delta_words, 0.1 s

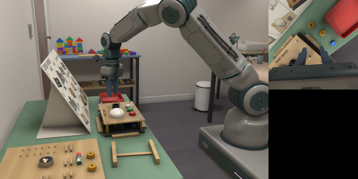R -94 326 1035, 0 100 0, 44 0 90, 37. Base. Camera 423, 0 29 96, 100 0 0

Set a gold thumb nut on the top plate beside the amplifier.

R left 8 down 35 away 40 cw 13 B500500500
